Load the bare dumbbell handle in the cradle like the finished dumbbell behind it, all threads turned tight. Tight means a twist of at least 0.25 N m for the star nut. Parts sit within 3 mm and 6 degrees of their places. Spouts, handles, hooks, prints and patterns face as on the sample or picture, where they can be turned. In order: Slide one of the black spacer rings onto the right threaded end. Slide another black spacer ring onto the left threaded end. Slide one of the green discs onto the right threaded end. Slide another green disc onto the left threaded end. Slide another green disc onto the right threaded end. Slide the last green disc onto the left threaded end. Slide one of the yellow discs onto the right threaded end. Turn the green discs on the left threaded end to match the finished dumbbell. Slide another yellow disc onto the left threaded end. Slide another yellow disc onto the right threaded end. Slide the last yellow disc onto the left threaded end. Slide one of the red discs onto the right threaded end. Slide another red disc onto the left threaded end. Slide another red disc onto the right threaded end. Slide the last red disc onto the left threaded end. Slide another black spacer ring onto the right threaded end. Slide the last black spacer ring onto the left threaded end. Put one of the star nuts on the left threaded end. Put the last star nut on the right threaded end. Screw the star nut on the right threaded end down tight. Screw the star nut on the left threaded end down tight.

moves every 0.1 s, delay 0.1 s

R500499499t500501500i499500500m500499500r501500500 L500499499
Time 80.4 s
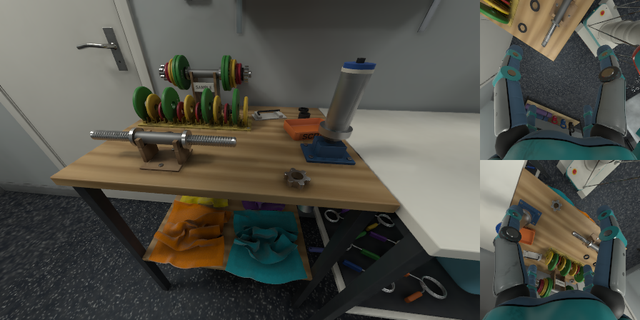C536 R524479309501600500404501528126t500428623i572500623m500572623r428500623e584435270 L422462315501600500596499472126t500573623i573500623m500427623r427500623e370425267 E516536

Ri497500500m500497500r503500500
Rt500518505i486500504m500487504r514500504
Rt500522506i486500504m500486504r514500504
Rt500523505i486500503m500486503r514500503
Rt500526501i489500502r511500502
Rt500528497i492500501m500493500r508500501
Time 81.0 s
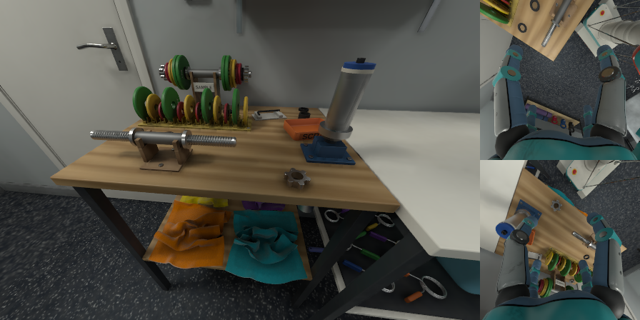C536 R524479309501600500404501528089t500454629i556500627m500556627r444500627e584435270 L422462314501600500596499472126t500573623i573500623m500427623r427500623e370425267 E516536

Rt500528494i493500500m500494500r507500500
Rt500527491m500494500
Rt500525487i496500499m500494499r504500499
Rt500523485i496500499m500495499r504500499
Rt500520484i495500499m500495499r505500499
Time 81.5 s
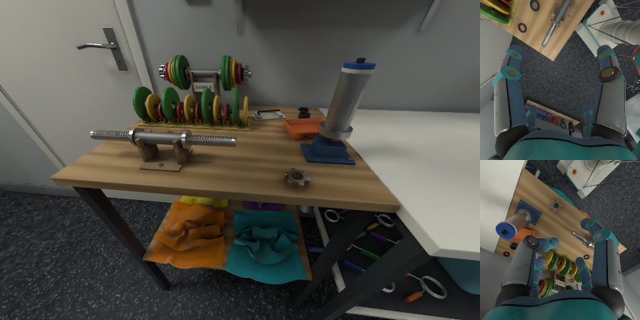C536 R524479309501600500404501528039t500496615i548500627m500548626r452500627e584435270 L422462315501600500596499472126t500573623i573500623m500427623r427500623e370425267 E516536

Rt500516487i495500499m500495499r505500499
Rt500513489i495500499m500495499r505500499
Rt500512490i495500499m500496499r505500499
R500498499t500511487i496500499m500496499r504500499
R499497499t500509484i496500498m500496498r504500498
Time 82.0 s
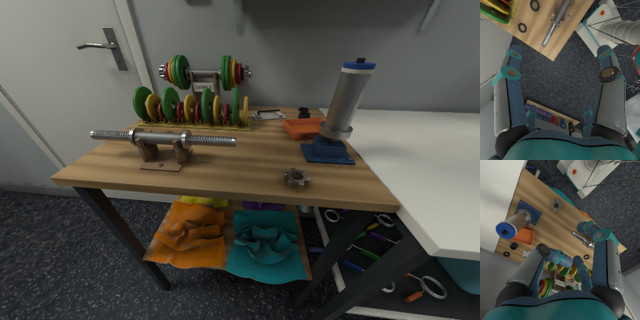C536 R524479309501600500404501528011t500518597i541500625m500542625r459500625e584435270 L422462315501600500596499472126t500573623i573500623m500427623r427500623e370425267 E516536

Rt500505488i496500498r504500498
Rm500498499
hold
Rt500500498
Rt500500498
R500499500501500500500t500500498
R500500502502499500500
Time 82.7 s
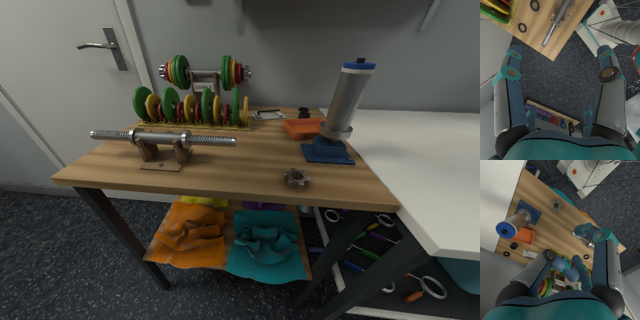C536 R524478309501600500404500528002t500523583i537500623m500538623r463500623e584435270 L422462315501600500596499472126t500573623i573500623m500427623r427500623e370425267 E516536

R499501505504499500500
R498503509506498501500
R498504512509497501500
R498503515511497501500t500500501
R497503517513496501500
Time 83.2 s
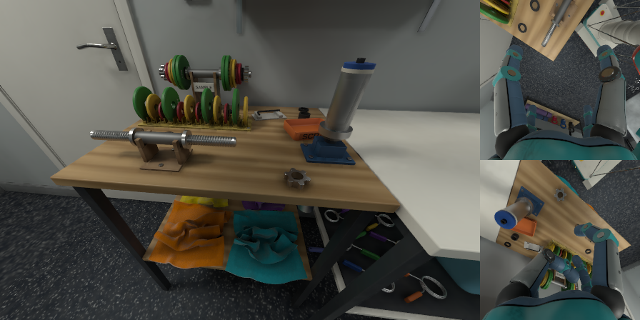C536 R523480315499599514403496524002t500523583i537500623m500538623r463500623e585436270 L422462315501600500596499472126t500573623i573500623m500427623r427500623e370425267 E516536

R496503520514494501500
R495502523516493502500t500500502
R493500524519492502500
R491497524521490502500
R488494524522488501500e506509501
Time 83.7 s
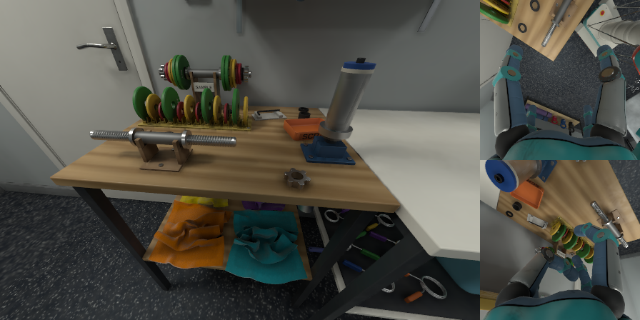C536 R519481329492589544401488506002t500523585i537500623m500538623r463500623e587438270 L422462314501600500596499472126t500573623i573500623m500427623r427500623e370425267 E516536

R486492523523486501500e506511502
R483489520524483501500
R480485516526481500500
R477482511527480499500
R474480505528478499500
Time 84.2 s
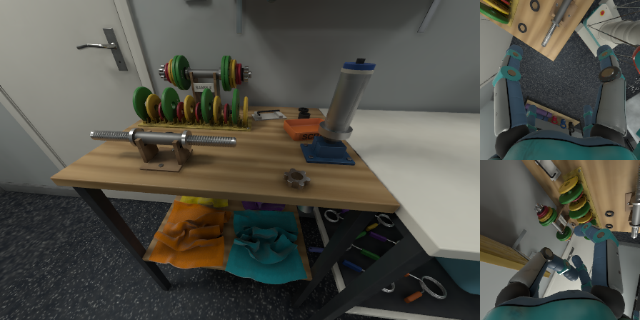C536 R509475340471561574405494468002t500523585i537500623m500538623r463500623e590443271 L422462315501600500596499472126t500573623i573500623m500427623r427500623e370425267 E516536

R471477498529476498500
R470475490529474497500
R469474482530473497500e508509499
R470474474532471496500e509508498
R473476467533470495500e511508497
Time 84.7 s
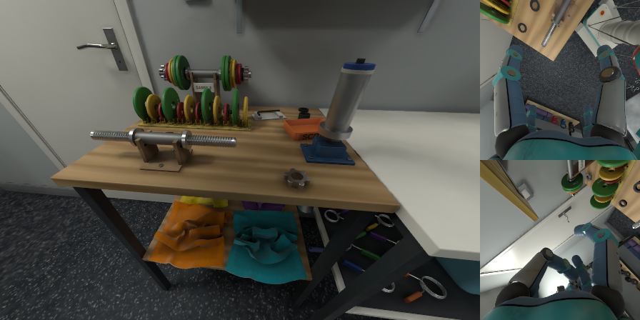C536 R491461333434520572433528431002t500523585i537500623m500538623r463500623e594448270 L422462315501600500596499472126t500573623i573500623m500427623r427500623e370425267 E516536

R477477461533470493500e511509497
R482481455534471491500e512508496
R488488453535471489500e513507495
R495496453536471487500e512504494
R502505455536472484500e514503493
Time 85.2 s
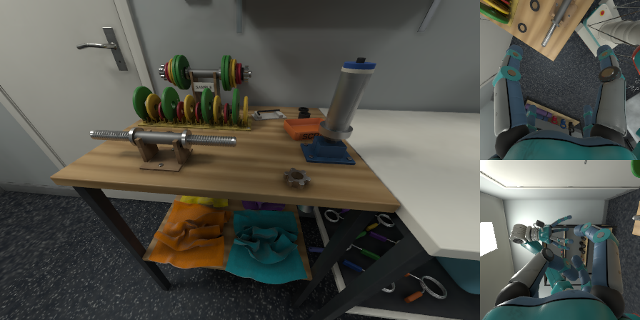C536 R482452309405501532481580443002t500523585i537500623m500538623r463500623e601451268 L422462314501600500596499472126t500573623i573500623m500427623r427500623e370425267 E516536

R509517458537473480500e513503493
R516525466535476478500e515504492
R523531475532478476500e513501492
R530537484530481474500e512501492
R535539492528483472500e512501492
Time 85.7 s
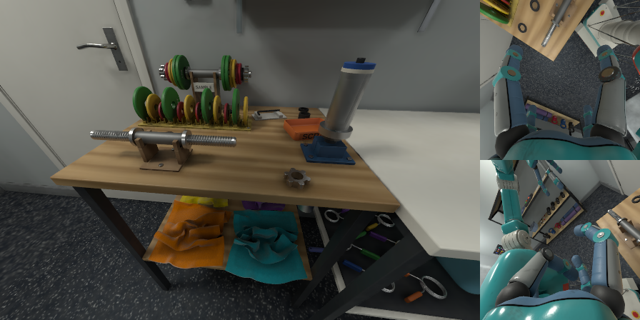C536 R493469292406535498535593506002t500523585i537500623m500538623r463500623e608452263 L422462315501600500596499472126t500573623i573500623m500427623r427500623e370425267 E516536

R540540499526485470500e511499492
R546538507524488470500e510500492
R550534512522491470500e510501492
R552528516520493470500e508500493
R554522518517495470500e508499493
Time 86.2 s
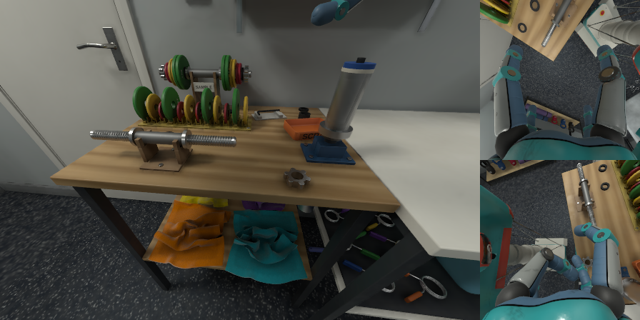C536 R519490297440580507571549551002t500523585i537500623m500538623r463500623e614452259 L422462315501600500596499472126t500573623i573500623m500427623r427500623e370425267 E516536

R554516519515497471500e506498494
R553510519513499473500e506498494
R550505517511501475500e507501494
R548501515510502477500e506500494
R543497512508502479500e505499495
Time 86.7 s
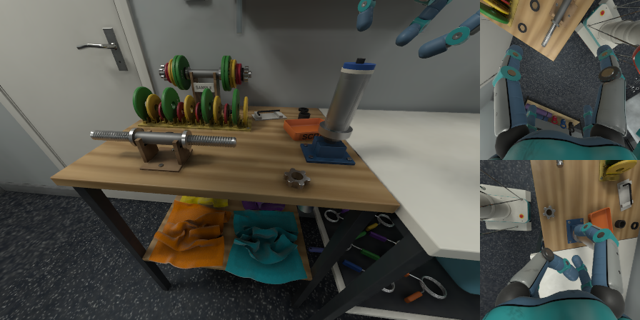C536 R549496307485595527582497557002t500523585i537500623m500538623r463500623e618452255 L422462315501600500596499472126t500573623i573500623m500427623r427500623e370425267 E516536

R539495510507503482500e503498496
R534494508506503484500e504500496
R528494505504503486500e503500497
R522493504503503489500e502500498
R517494503503502492500e502500498
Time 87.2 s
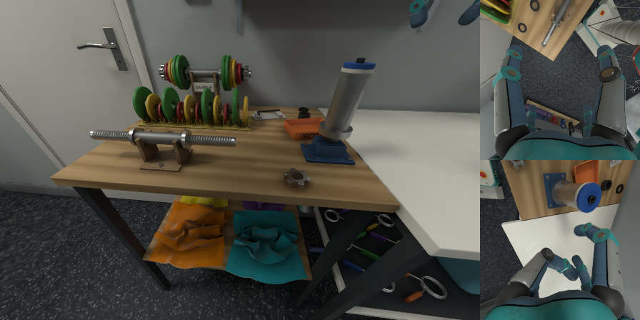C536 R566493311512593535580470552002t500523585i537500623m500538623r463500623e620451253 L422462314501600500596499472126t500573623i573500623m500427623r427500623e370425267 E516536

R511495501502502495500e502499498
R506497500e501500499
R502499499500500499500e500501500
R500499499
hold
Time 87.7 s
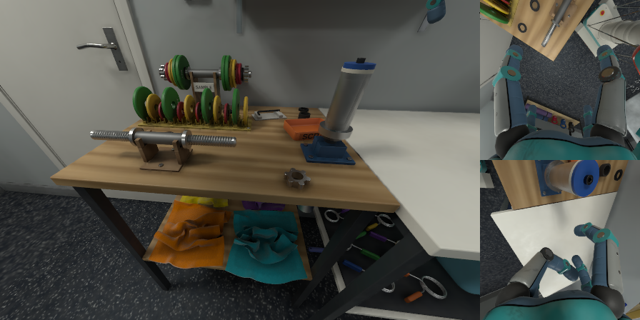C536 R571492312519591537579464550002t500523585i537500623m500538623r463500623e621452252 L422462314501600500596499472126t500573623i573500623m500427623r427500623e370425267 E516536

hold
B499500502
B492500512
B480499530
R498497496 L497497495 B470499547
R497496496 B463501556
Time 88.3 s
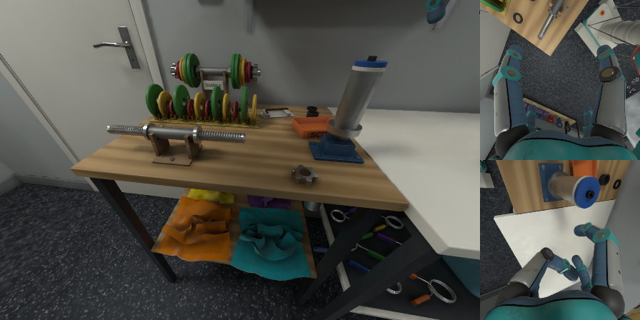C536 R571492312518591537579464550002t500523585i537500623m500538623r463500623e621452252 L422462314501600500596499472126t500573623i573500623m500427623r427500623e370425267 E516536

L499499498 B460502566
B462502572
R499499501 B467503571
B475504559
B486505547
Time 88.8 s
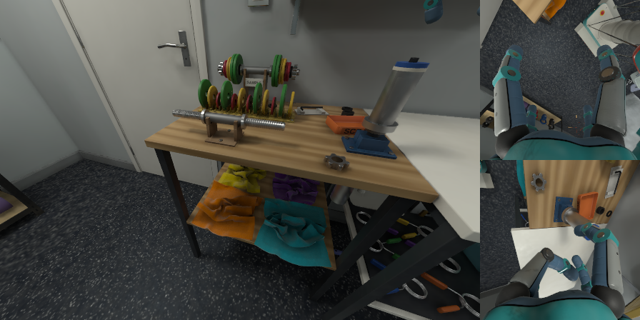C536 R571492313519591537579463550002t500523585i537500623m500538623r463500623e620452253 L422462314501600500596499472126t500573623i573500623m500427623r427500623e370426267 E516536

R501500501 B497506534
L501500503 B506506529
B513506534
B519507539
B523508543
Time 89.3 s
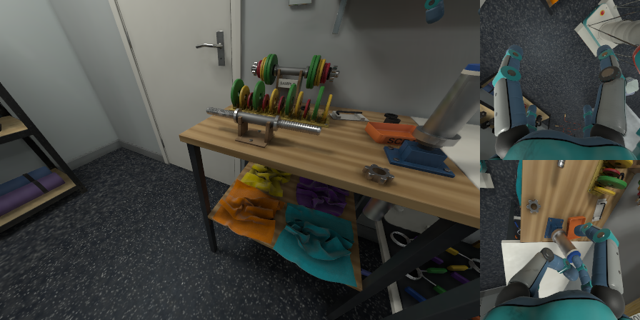C536 R571492312518591537579464550002t500523585i537500623m500538623r463500623e621452253 L422462314501600500596499472126t500573623i573500623m500427623r427500623e370426267 E516536

B527510546
B528511547
B527512544
R499499500 B525514536
B521515524
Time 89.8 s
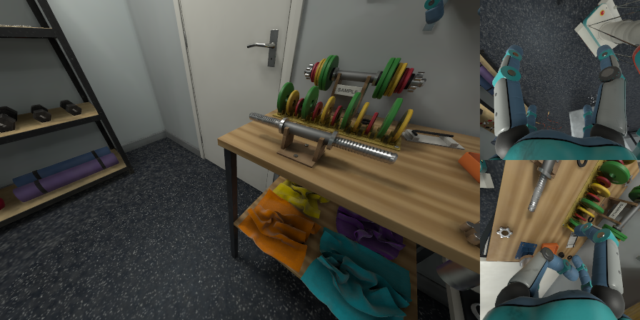C536 R571492313518591537579464550002t500523585i537500623m500538623r463500623e621452253 L422462314501600500596499472126t500573623i573500623m500427623r427500623e370426267 E516536

B515517510
R501498498 L500498499 B510518494
B508518482
L500498498 B513518470
R499499499 L500499500 B521517454
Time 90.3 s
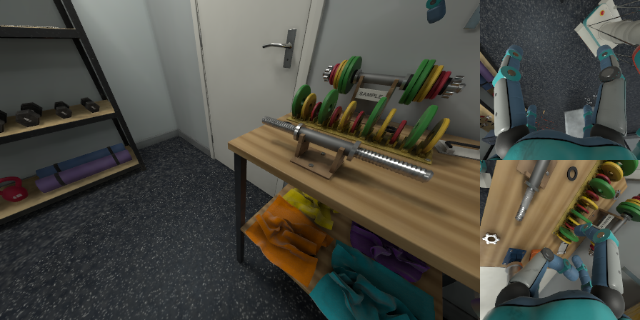C536 R571492312519591537579463550002t500523585i537500623m500538623r463500623e621452253 L422462314501600500596499472126t500573623i573500623m500427623r427500623e370426268 E516536

R500501502 B529516430
R503501501 L503499503 B533514414
L502499501 B535513406
R500498498 B535510409
B532507416
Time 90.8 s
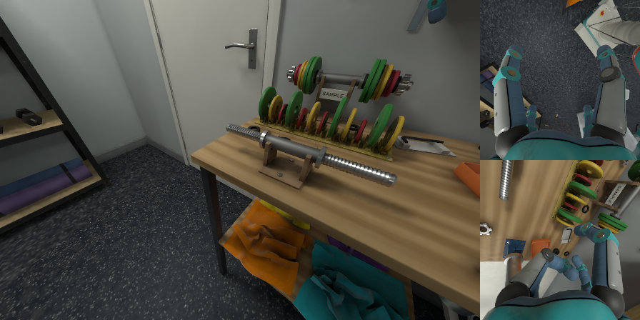C536 R571492312519591537579464550002t500523585i537500623m500538623r463500623e621452252 L422462315501600500596499472126t500573623i573500623m500427623r427500623e370425267 E516536

B527506426
B520504445
R499498499 B511502469
R498498499 L498498497
R497497498 L497498495
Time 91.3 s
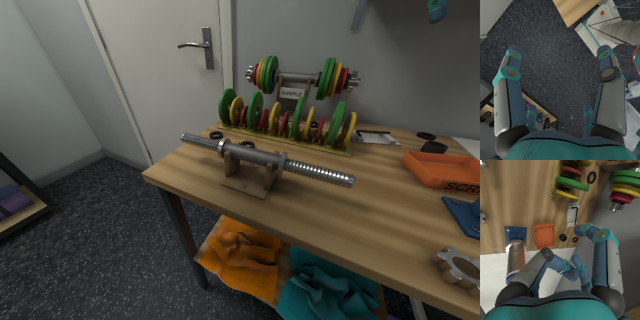C536 R571492312518591537579464550002t500523585i537500623m500538623r463500623e621452252 L422462315501600500596499472126t500573623i573500623m500427623r427500623e370425266 E516536

hold
L500499500
hold
hold
hold
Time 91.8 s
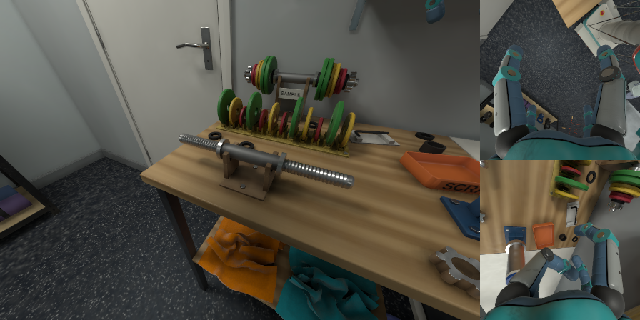C536 R571492312518591537579464550002t500523585i537500623m500538623r463500623e621452252 L422462314501600500596499472126t500573623i573500623m500427623r427500623e370425267 E516536

hold
hold
B500500500 E498499
E481492
E452481
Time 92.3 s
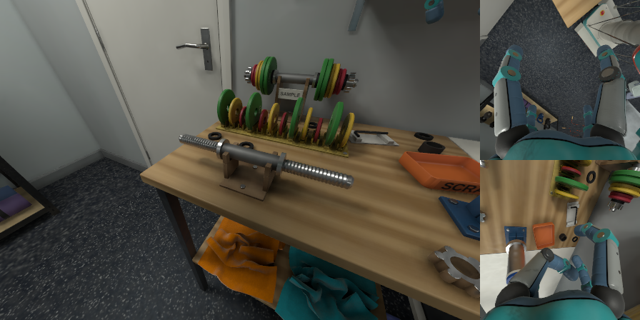C535 R569492314518591538578464551002t500523585i537500623m500538623r463500623e620452255 L420462313501600500597499474126t500573623i573500623m500427623r427500623e369426264 E515536

E422468
E404461
E405461
E427470
hold
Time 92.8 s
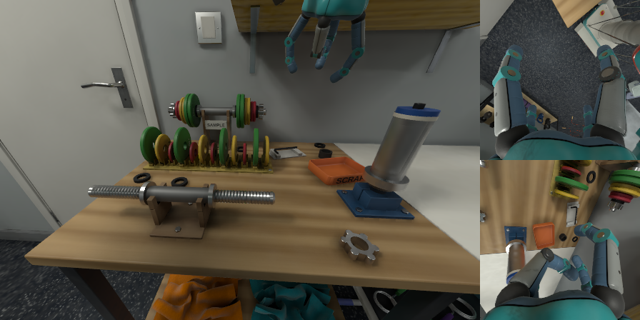C525 R525497334500591542548464580002t500523585i537500623m500538623r463500623e596456302 L391467269501600500598499518126t500573623i573500623m500427623r427500623e365430203 E489525

hold
hold
hold
hold
hold
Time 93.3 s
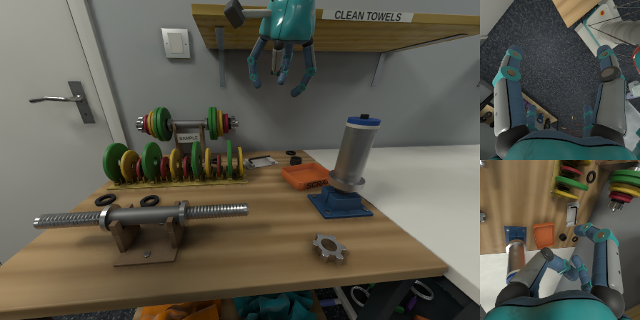C523 R518497335497591541543464583002t500523585i537500623m500538623r463500623e591457308 L388468262501600500597499524126t500573623i573500623m500427623r427500623e367431194 E486524

hold
Lt500501499i499500500m500501500r501500500
Lt500487504i486500504m500514504r514500504
Lt500478506
Lt500478506i486500504m500513504r514500504
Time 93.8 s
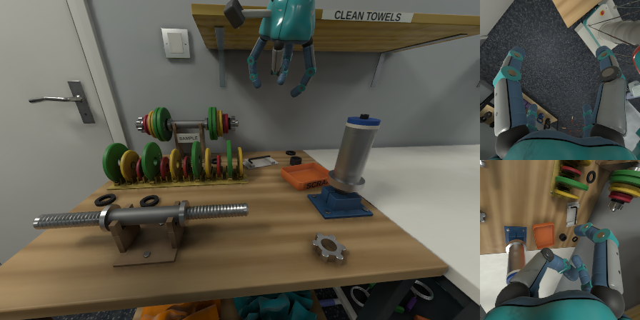C523 R518497335497591541543464583002t500523585i537500623m500538623r463500623e591457308 L388468262501600500597499524113t500563626i564500626m500436626r436500626e367431194 E486524

Lt500475503i489500502m500509502r511500502
Lt500472498i492500501m500507501r508500501
Lt500471496i494500500r506500500
Lt500472492i495500500m500504500r505500500
Lt500474489i495500500m500503500r505500500
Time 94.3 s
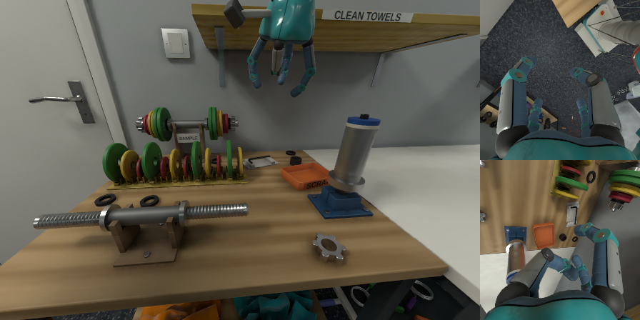C523 R518497335497591541543464583002t500523585i537500623m500538623r463500623e591457308 L388468262501600500597499524063t500522626i552500627m500446628r448500627e367431194 E486524

Lt500476486i495500500m500503500r505500500
Lt500478483i496500499m500503499r504500499
Lt500482484i496500499m500503499r504500499
Lt500485487i497500499m500503499r503500499
Lt500488489i496500499m500504499r504500499
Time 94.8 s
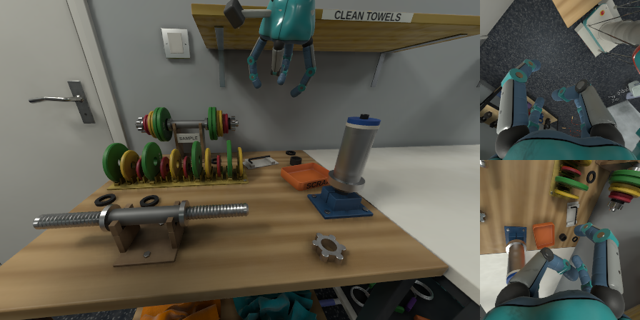C523 R518497335497591541543464583002t500523585i537500623m500538623r463500623e591457308 L388468262501600500597499524025t500489603i546500627m500451627r454500627e367431194 E486524

L500498499t500489489i496500499m500504499r504500499
L500498498t500491487i496500499m500504499r504500499
L501498498t500495488i496500499m500504499r504500499
L501498499t500498494i496500499m500504499r504500499
Lt500500496i496500498m500504498r504500498
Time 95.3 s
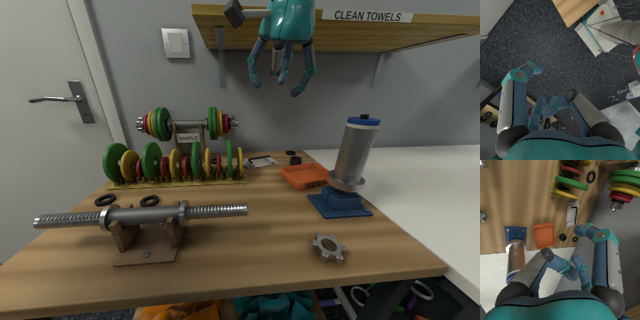C523 R518497335497591541543464583002t500523585i537500623m500538623r463500623e591457308 L388467261501600500597499524007t500477587i540500625m500457625r460500625e367431194 E486524

Lt500500496i497500498m500504498
Li498500498m500504498r502500498
L499499501500500502500t500500498i499500499r501500499
L497499505500501504500
L496500509499502506500t500500501
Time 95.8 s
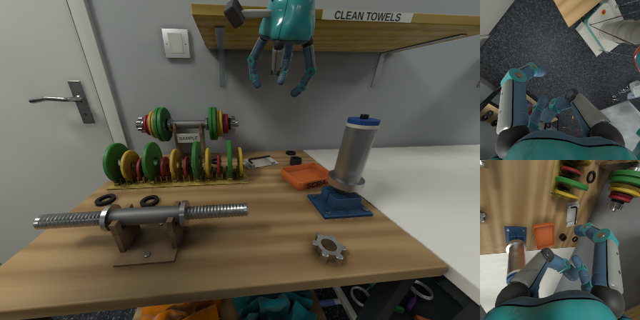C523 R518497335497591541543464583002t500523585i537500623m500538623r463500623e591457308 L388467263498600500597502524002t500477583i537500623m500462623r463500623e368430195 E486524

L495500513499504509500e504492515
L494501517499505512500t500500501e505492520
L494502521499506514500t500500501e506491525
L496503527498509515500e508491530
L499506532498511516500e509493536
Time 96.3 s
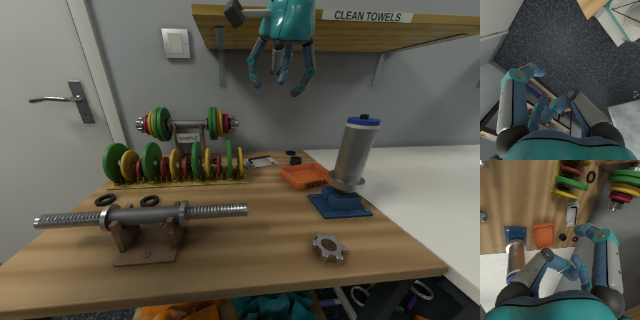C523 R518497335497591542543464583002t500523585i537500623m500538623r463500623e591457308 L384469273475597499596525513002t500477585i537500623m500462623r463500623e371425207 E486524

L502510536498513516500e510497541
L507514540497515515500e511502545
L513520543497517515500e512509549
L519526545497518513500e513516551
L525532545498519511500e513524551
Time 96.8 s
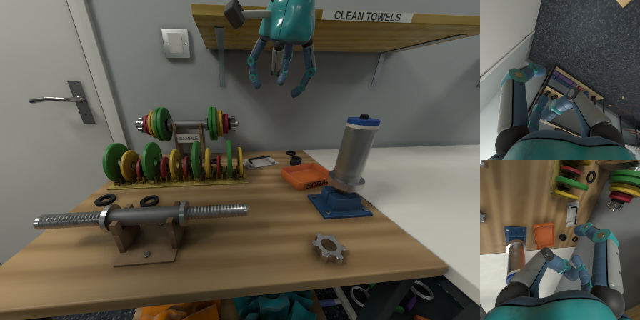C523 R518497335497591541543464583002t500523585i537500623m500538623r463500623e591457308 L389479297449586505584551483002t500477585i537500623m500462623r463500623e377428233 E486524

L531538543498521508500e513531549
L537543540498521505500e514538547
L542546535498521503500e515544543
L545548530499520501500e516549538
L547549524499518498500e515553531
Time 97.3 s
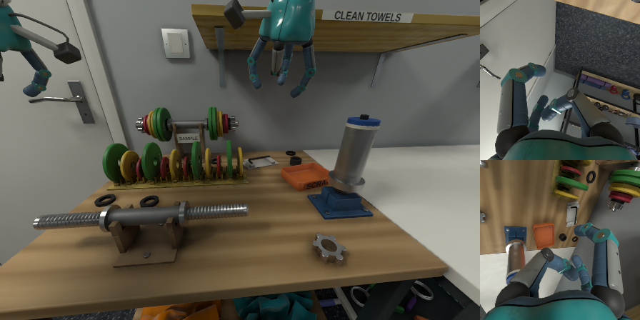C523 R518498335497591541543464583002t500523585i537500623m500538623r463500623e591457308 L409503319446581522566557451002t500477585i537500623m500462623r463500623e386450258 E486524

L547547517499515496500e515552524
Re500501500 L546544512500513495500e517551519
L543539508500512494500e517549514
L539534504500510493500e516546509
L534529501501507493500e514540505
